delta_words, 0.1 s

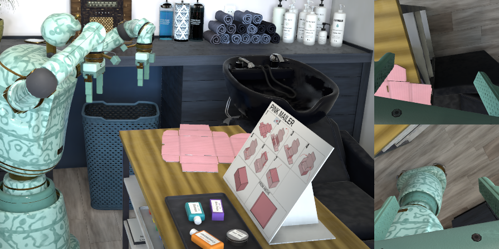R -304 520 1838, 0 100 0, -14 0 -99, 110. L -160 550 2200, 0 100 0, 14 0 99, 110. Base. Camera 741, 1 32 95, 100 -4 0

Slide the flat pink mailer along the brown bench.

R left 1 near 2 tipaway 0 L left 1 up 1 near 2 tipaway 0 B505517482
